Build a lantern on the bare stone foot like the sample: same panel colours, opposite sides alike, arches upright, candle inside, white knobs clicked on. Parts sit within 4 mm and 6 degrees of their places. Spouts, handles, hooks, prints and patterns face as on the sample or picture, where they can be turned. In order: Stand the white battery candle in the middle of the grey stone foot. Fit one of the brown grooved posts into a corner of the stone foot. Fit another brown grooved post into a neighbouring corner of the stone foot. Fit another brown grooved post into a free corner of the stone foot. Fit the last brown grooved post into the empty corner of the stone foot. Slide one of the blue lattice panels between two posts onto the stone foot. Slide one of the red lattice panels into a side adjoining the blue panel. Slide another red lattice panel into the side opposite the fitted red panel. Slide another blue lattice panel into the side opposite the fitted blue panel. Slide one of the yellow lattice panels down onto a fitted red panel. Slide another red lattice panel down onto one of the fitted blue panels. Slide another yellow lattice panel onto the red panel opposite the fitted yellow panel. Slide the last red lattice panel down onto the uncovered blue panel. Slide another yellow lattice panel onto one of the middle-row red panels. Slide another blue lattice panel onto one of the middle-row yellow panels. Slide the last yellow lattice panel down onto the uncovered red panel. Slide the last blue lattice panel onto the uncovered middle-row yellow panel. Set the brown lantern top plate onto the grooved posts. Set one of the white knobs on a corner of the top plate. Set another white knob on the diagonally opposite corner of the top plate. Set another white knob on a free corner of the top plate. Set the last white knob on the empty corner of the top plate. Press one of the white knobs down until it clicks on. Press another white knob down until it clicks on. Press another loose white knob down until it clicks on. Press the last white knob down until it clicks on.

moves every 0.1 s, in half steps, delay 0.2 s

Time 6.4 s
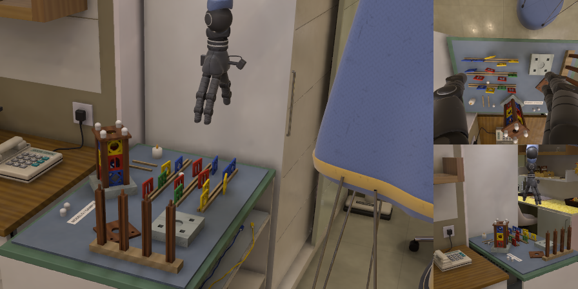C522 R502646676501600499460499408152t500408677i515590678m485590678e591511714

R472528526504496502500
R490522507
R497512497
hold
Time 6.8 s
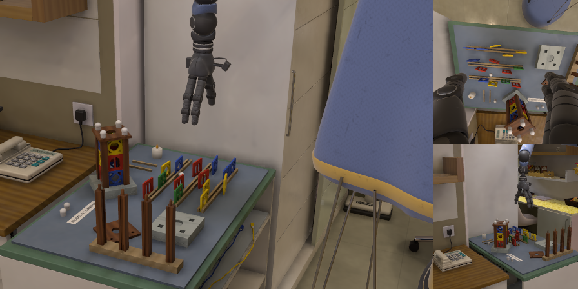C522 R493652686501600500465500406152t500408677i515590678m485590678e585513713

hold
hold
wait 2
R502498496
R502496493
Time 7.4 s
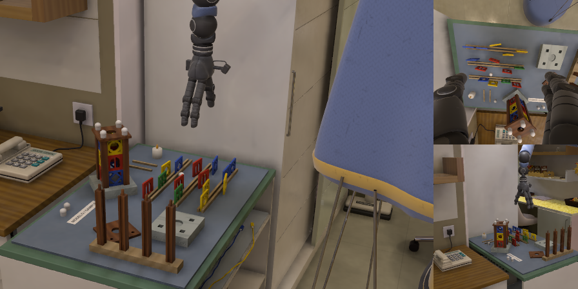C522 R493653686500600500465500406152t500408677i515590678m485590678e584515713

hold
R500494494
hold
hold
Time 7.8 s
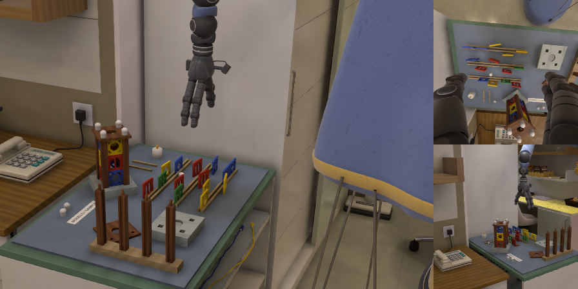C522 R493653685500600500465500406152t500408677i515590678m485590678e584515713

R500496497t500501500i500499500m500499500
R499486499t500509500i500491500m500491500
R496478504500502500500t500512500i500488500m500488500
R485488525500510500500t500511500i500489500m500489500
R473508550501516501500t500508499i500490499m500490499
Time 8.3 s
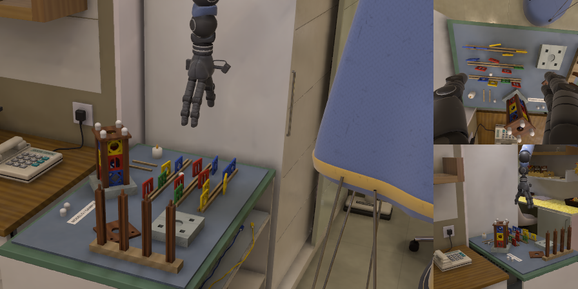C522 R493653685500600500465500406152t500409677i515589678m485589678e584514713

R462536571501522501500t500507500i500489500m500489500e476530498
R455556583504526502500t500506500i500489500m500489500
R450564590504528502500t500506500i500488500m500488500
R450566593504530504500t500507500i500489500m500489500
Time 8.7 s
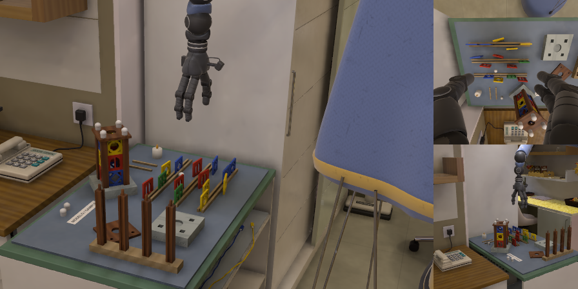C522 R489653693500600500457500410128t500423677i515574678m485574678e582516713

R450566593504530504500t500508500i500489500m500489500e454562489
R452566592504530504500t500508500i500488500m500488500e445562483
R450564593506530503500t500509500i500488500m500488500e438570478
R450566593507530504500t500509500i500488500m500488500e439578473
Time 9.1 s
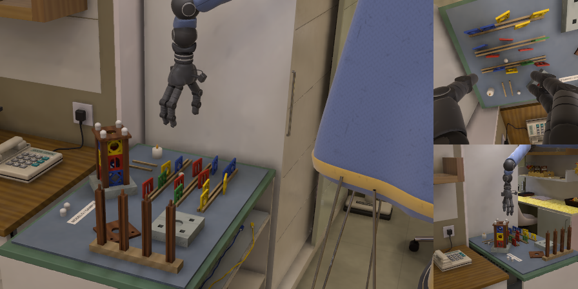C522 R478667713499600502439501421106t500431677i515560678m485560678e572528711

R450568593505530506500t500509500i500488500m500488500e430580467
R453566591505530506500t500509500i500488500m500488500
R458556578505524506500t500509500i500489500m500489500
R464546567504520504500t500511500i500495500m500495500e427576445
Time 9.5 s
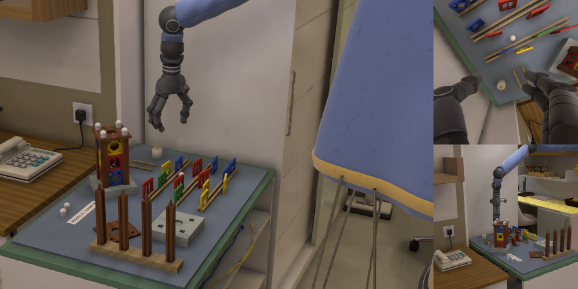C522 R466684736499600504421501439079t500443677i515544678m485544678e559542705

R468542560506520503500t500512500i500496500m500496500
R473542547506516503500t500512500
R483546535504512502500t500503499i500496499m500496499
R489540524503508503500t500503500i500499500m500499500
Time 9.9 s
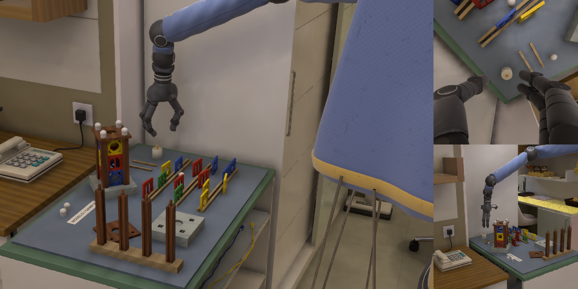C522 R457696752497600506412500453057t500456677i515535678m485535678e544557695

R493532510t500505499i500497499m500497499
R500518500504502502500t500513497i500492498m500492498
R502506493t500501500i500500499m500500499
R506498495t500499501i500503501m500503501
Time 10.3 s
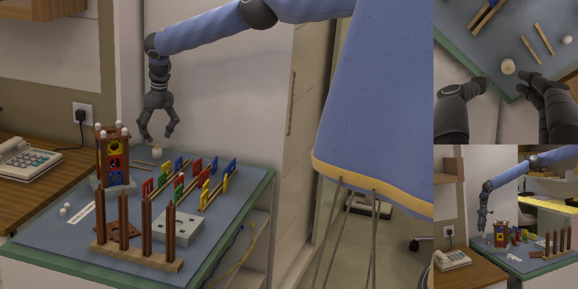C522 R454705759497600506409500459048t500462677i515532678m485532678e533574681

hold
hold
R507496493500500500500
hold
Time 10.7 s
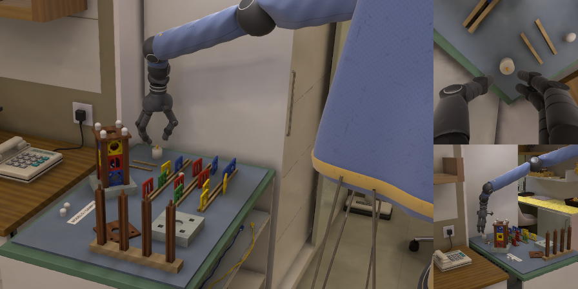C522 R453707759496600508409500459045t500465677i515532678m485532678e531576679

R507494490
hold
hold
hold
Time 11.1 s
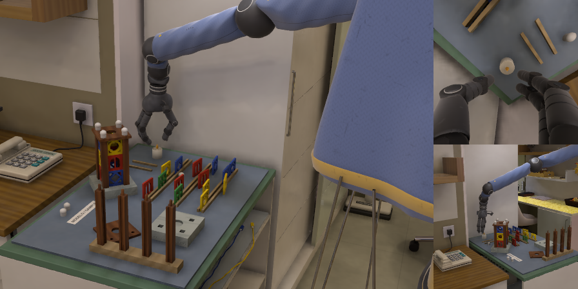C522 R453707759497600508409500459045t500465677i515533678m485533678e531577679

Re493514490
hold
Re496514496
Re499514499
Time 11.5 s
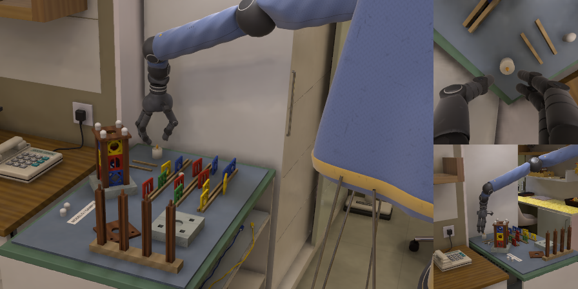C522 R453707759496600508409500459045t500465677i515533678m485533678e531576679

Re500516503
Re499516501
Re497518500
R506492495e497516500
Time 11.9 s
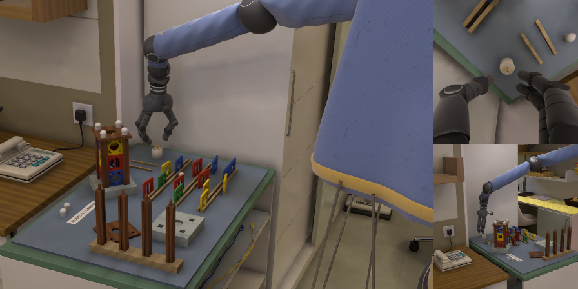C522 R453706759496600508409500459045t500465677i515533678m485533678e533575683

R507494493e497520500
Re497522500
Re497522500
Re496524498
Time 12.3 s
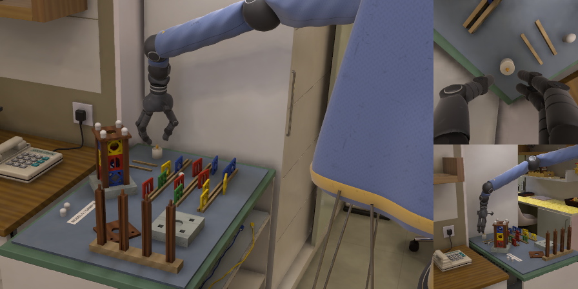C522 R454706759496600508409500459045t500465677i515533678m485533678e536574687

Re493524498
Re493524498
Re494526497
Re493526496
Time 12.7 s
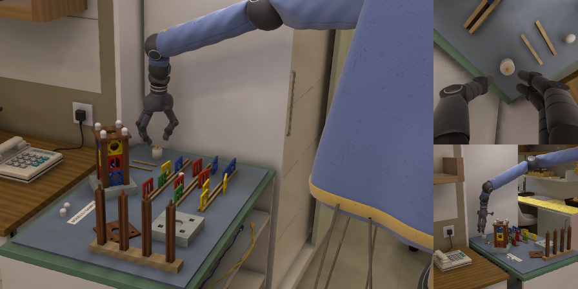C522 R454706759496600508409500459045t500465677i515533678m485533678e539574691

Re492526494
Re492526494
Re490524495
Re492526497
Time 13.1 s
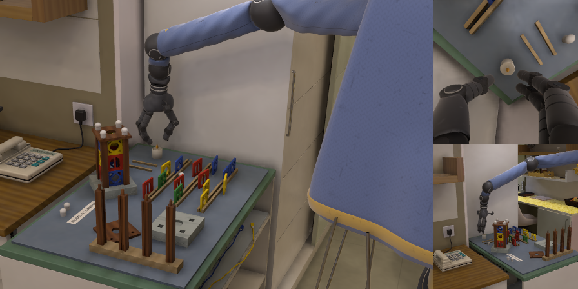C522 R454706759496600508409500459045t500465677i515533678m485533678e542576694

Re494528497
R502494496e494528497
Re493528496
Re492528494
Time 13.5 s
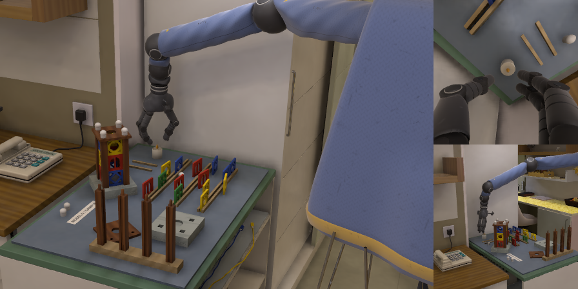C522 R454706759496600508409500459045t500465677i515533678m485533678e544578696

Re489526494
Re489526494
Re492528494
Re492532497
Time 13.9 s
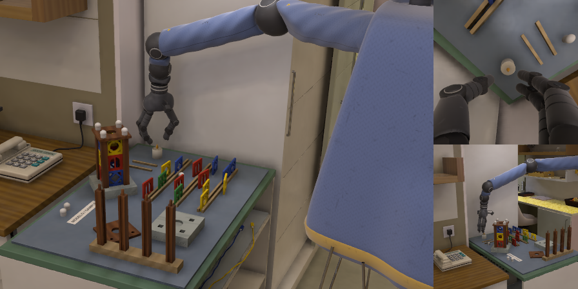C522 R454706759496600508409500459045t500465677i515533678m485533678e546580698

Re492532494
Re490528493
R502496496e490526493
Re490530493
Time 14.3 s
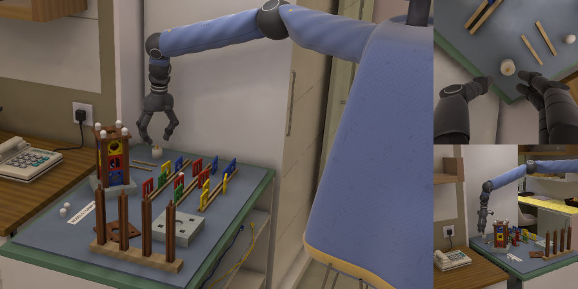C522 R454706759496600508409500459045t500465677i515533678m485533678e548583699

Re490530493
Re490532493
Re490530493
hold
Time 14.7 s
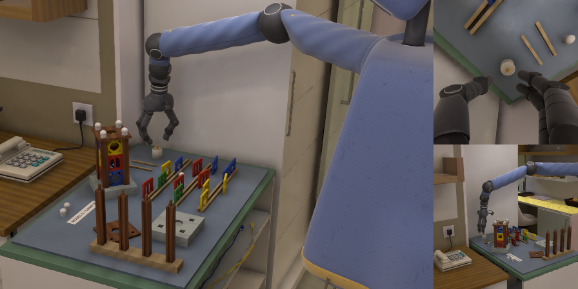C522 R454706759496600508409500459045t500465677i515533678m485533678e549586699

Re486526491
Re487526493
Re487528493
R501496499e487520493
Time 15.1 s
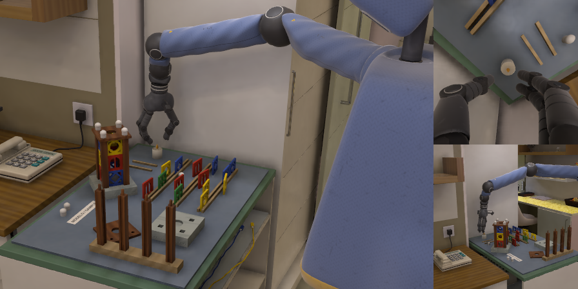C522 R454706759496600508409500459045t500465677i515533678m485533678e550589700

Re487522493
R502498496
Re487516493
hold
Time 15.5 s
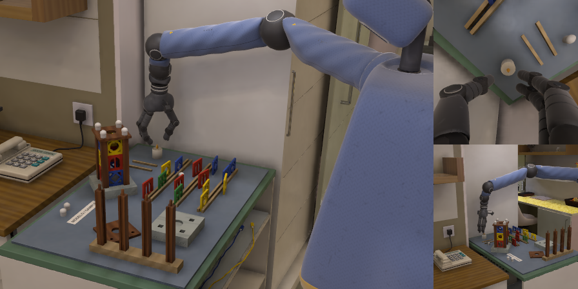C522 R454706759496600508409500459045t500465677i515533678m485533678e551591700

hold
hold
hold
R502502493497500497500
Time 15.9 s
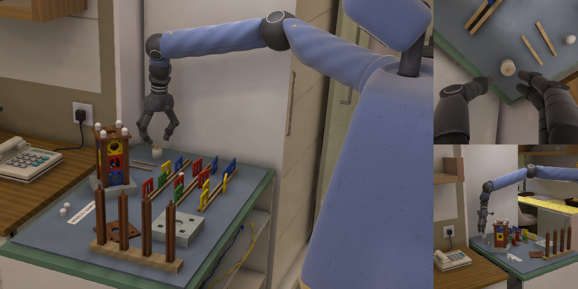C522 R454706759496600508409500459045t500465677i515533678m485533678e551591700

R502508487494500497500
R502520484490500495500
R505530485489500494500
R503534486
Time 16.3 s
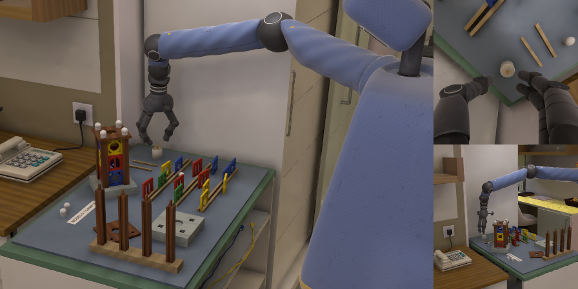C522 R454707758498600506409500459045t500465677i515533678m485533678e549592698

R502528493
R504522499
R503516497
R502508496
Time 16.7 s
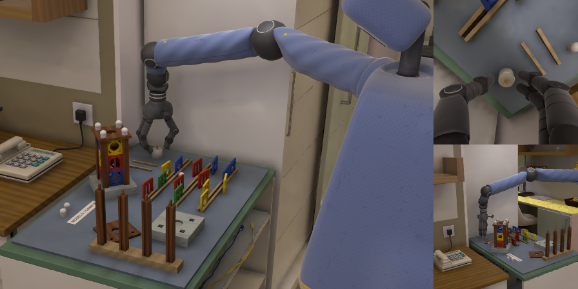C522 R455715756500600500409500459045t500465677i515533678m485533678e544598696

hold
hold
hold
hold
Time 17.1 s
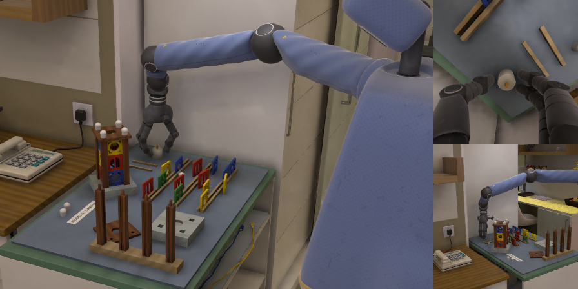C522 R454717756500600501409500459045t500465677i515533678m485533678e544600696

hold
hold
R504498496
hold
R503496497
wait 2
